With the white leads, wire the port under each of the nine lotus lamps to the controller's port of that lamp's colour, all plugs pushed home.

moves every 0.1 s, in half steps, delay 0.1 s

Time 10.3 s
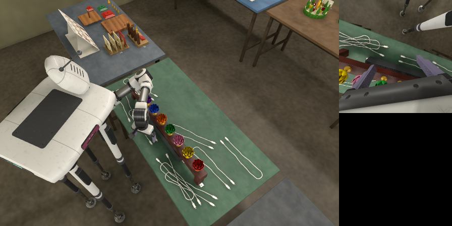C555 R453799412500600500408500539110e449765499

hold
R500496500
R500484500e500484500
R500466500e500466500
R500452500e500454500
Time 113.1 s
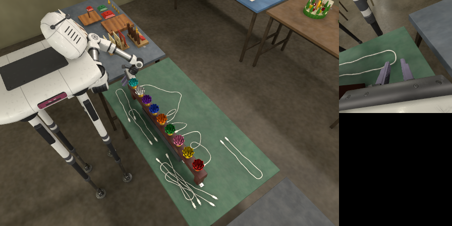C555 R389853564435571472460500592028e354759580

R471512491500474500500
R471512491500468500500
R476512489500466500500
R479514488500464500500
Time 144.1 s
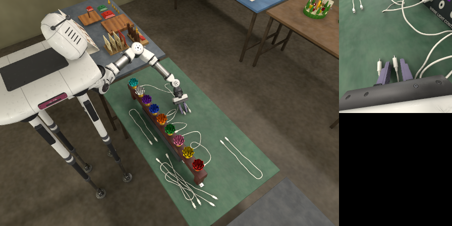C555 R515863500529571436409500458019e431768567

hold
hold
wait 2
R498492499500502500500
R498482499500504500500
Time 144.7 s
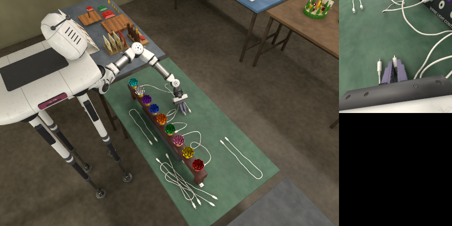C555 R514863500529571436409500459010e431768567

R496468500501512498500
R491458500501520498500
R488452500501528498500
R486450501501534498500
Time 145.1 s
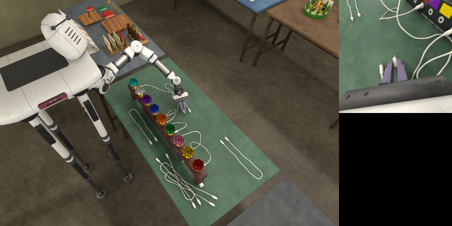C555 R513855500523571433405501469010e430765567

R479446500501538498500
R472442500501538498500
R465444501501538498500e497470496
R461454501501538498500
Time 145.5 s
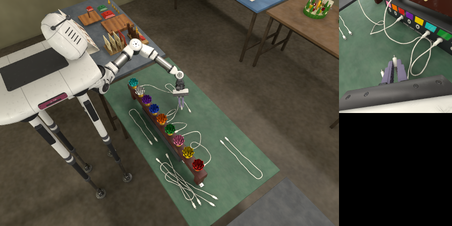C555 R508843500505572430400503496010e430761567

R456464501500540500500
R451476502502540501500
R446488502502538501500
R442498502501538503500
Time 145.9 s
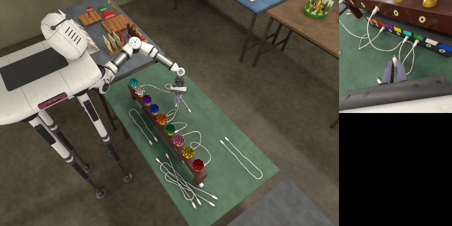C555 R498836500485572432403503525010e429757566

R444510501501538503500e508500493
R448520498501538503500e515504490
R448530498501538503500e520514488
R449538497501538503500e520520488
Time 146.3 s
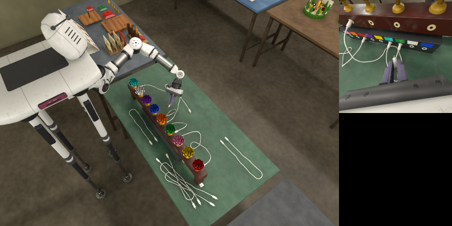C555 R486839500466572440414501551010e431757565

R455544495499538502500e525522484
R462542495499536502500e526522482
R468538496499534502500e527522481
R475534495501530503500e524524481
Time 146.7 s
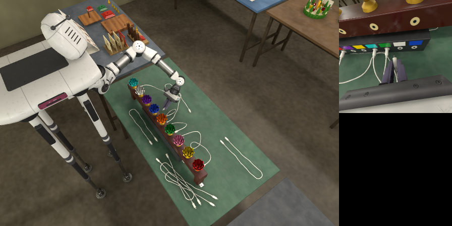C555 R477848499449571451431501573010e436761562

R481530494500522500500e520518484
R482530495500516500500e512518491
R487522495
R493514496500504500500
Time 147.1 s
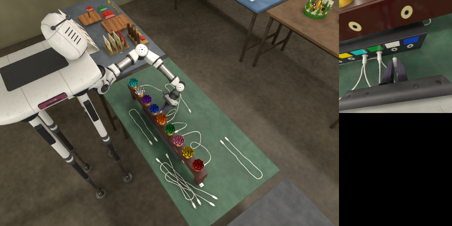C555 R472855498441570460443500582010e440766559

R497508498
hold
R500502500
hold
hold
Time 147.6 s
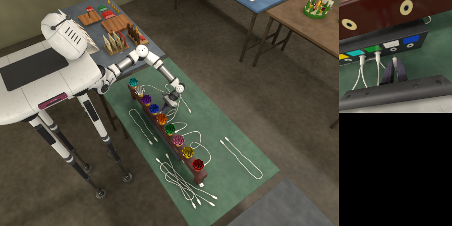C555 R472856498441570460444500583010e440767559

hold
R493498496501500498500
R488498493
R486498492501498498500
R486498492
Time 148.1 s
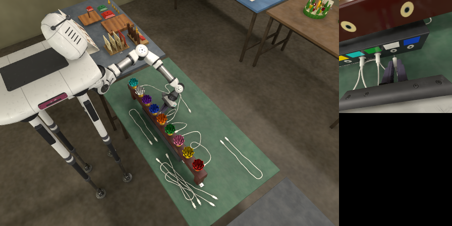C555 R470856497442571461444500583010e439766560

R488498493
R488500493
R488500493
R489500491
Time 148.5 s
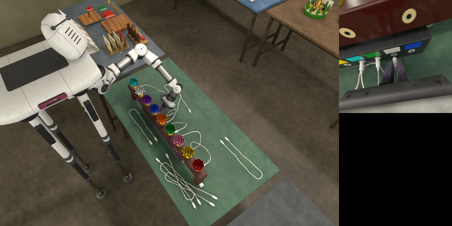C555 R468856495442571460443500582010e438766560

R487500490
R484500488
R480500486
R478502486
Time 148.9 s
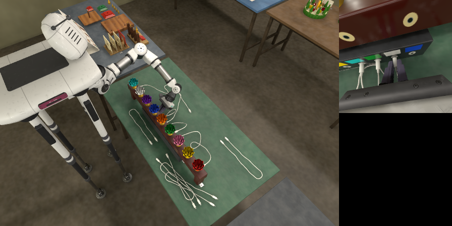C555 R466856494443572461443500582010e437765561

R478502486
R475500484498502503500e501494498
R473500483e505500496
R475500484
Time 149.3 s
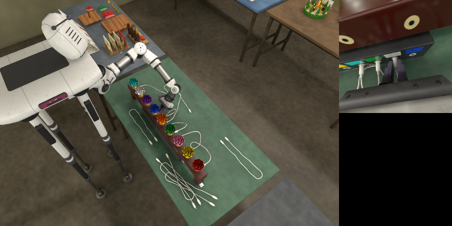C555 R466856494445574461443500582010e437763561

R484500488
R490500494
R497500498
R503500502
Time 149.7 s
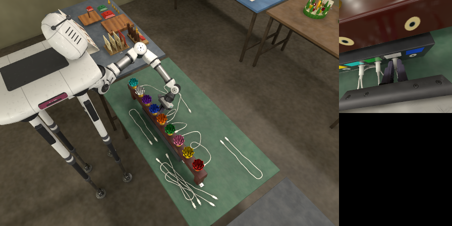C555 R465856493444573461443500582010e437763561

R505500503
R505500503
hold
R507500504
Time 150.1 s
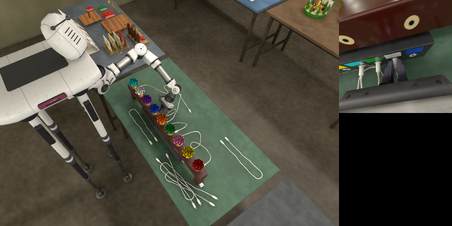C555 R465856493442571460444500583010e438765560

hold
R507500504
R500500500500500500500
hold
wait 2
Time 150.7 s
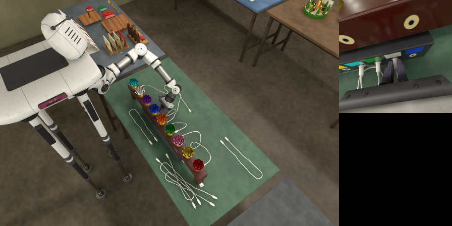C555 R465856493442571460444500583010e438765561

R502500501500500500518
hold
hold
hold
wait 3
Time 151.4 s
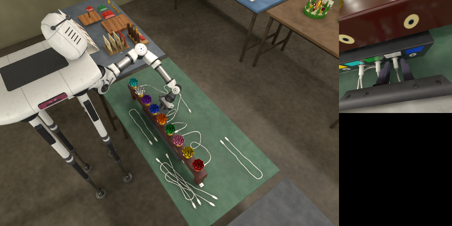C555 R465856494442571460444500583028e438765561

R507496504
R516488509501498498500
R523478513501492498500
R525470516501488498500
R531464518503480499500
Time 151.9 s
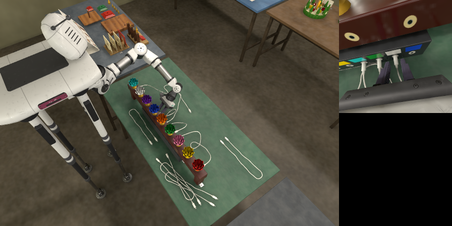C555 R468853495443572459442500581028e438764561

R538458519503470499500
R543450522500466500500e475472516
R550444526500464500500e474466513
R555442524501464498500
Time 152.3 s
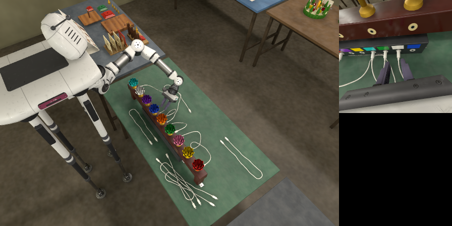C555 R476844500453572450427500568028e433759564

R555444524499464497500
R557452525498464499500
R559464526500464500500
R561480525501464498500e494494503
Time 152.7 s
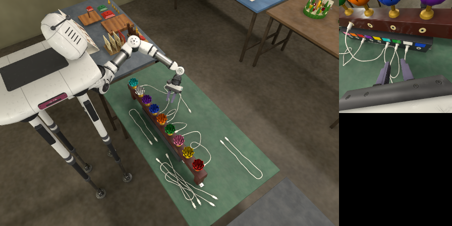C555 R488832505469573439411500546028e428754566

R563492526499462497500e496498503
R563506526499462497500
R562516524498464499500
R562530521498464499500
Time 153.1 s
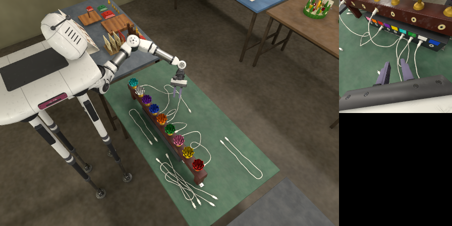C555 R502830511487573433402501520028e427754567

R561540518498464499500
R553548516498464499500
R546552512497466501500e507528499
R537550507497468501500
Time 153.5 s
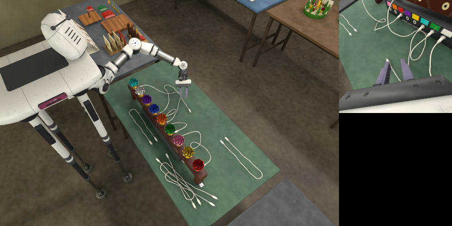C555 R514838516506572431400502493028e429760567

R528546504499472502500
R518540501499480502500
R513534498499488502500
R508524498500494500500
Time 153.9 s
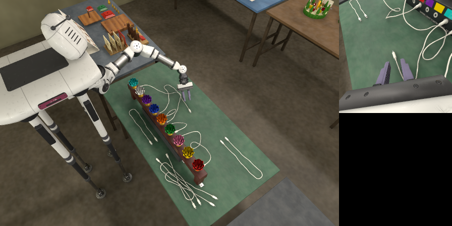C555 R520848517518571432404500474028e430766567

R504516497
R501510498
hold
hold
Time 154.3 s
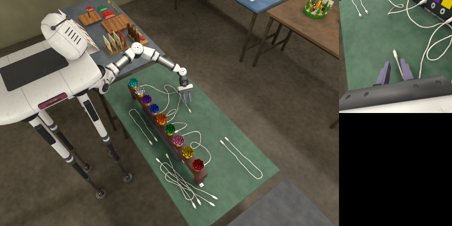C555 R522852516520571433404500471028e431768567

hold
R501504494
R503508486500498500500
R506516473498492499500
R506524464498488499500
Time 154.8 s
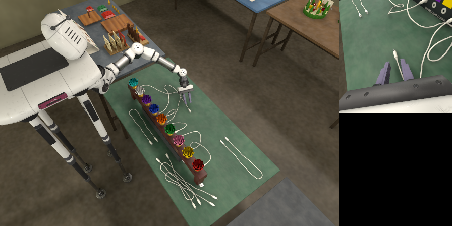C555 R522854514521571433405500470028e432769566

R507528463500488500500
R510530469500490500500
R508526477498494499500
R505522487
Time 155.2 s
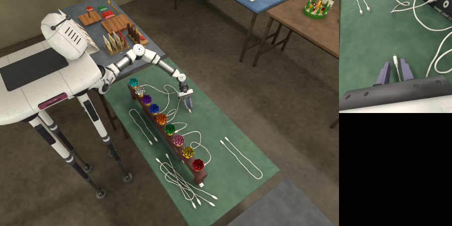C555 R524859508526571435407500463028e434771565

R503518490
R501514494
R502508497e507496495
R501506498502500501471e507492495
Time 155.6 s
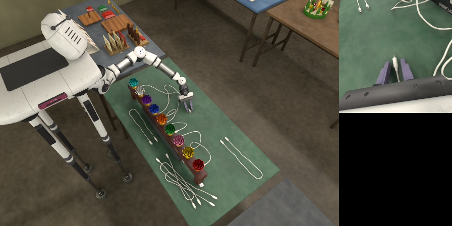C555 R525863505527570434407500462028e435775564

hold
R500506500500500500500
hold
hold
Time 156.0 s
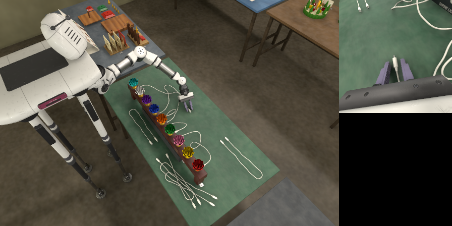C555 R525863505527571435407500462028e435774563

R503506499
hold
hold
hold
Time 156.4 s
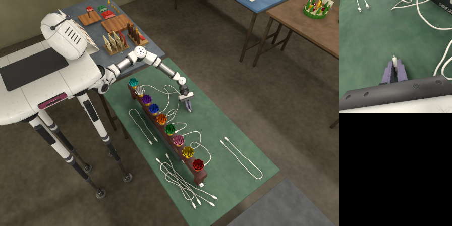C555 R525863505527570434407500462010e435774563

hold
R500496500
R498486499
R493468501497506498500
R485454503492512498500
R476446505489520496500
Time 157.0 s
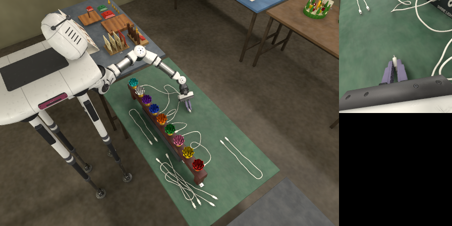C555 R524860505526570433407500464010e434772564

R467440506487526495500
R455434511487532495500
R444428514489536496500e477484517
R438432516491536500500e476476514
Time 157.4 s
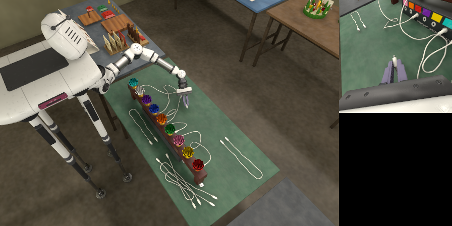C555 R515845507513562423401502484010e427770569

R435440518494536499500e480474512
R430450523494538499500
R428456526496538500500
R425466527497538501500
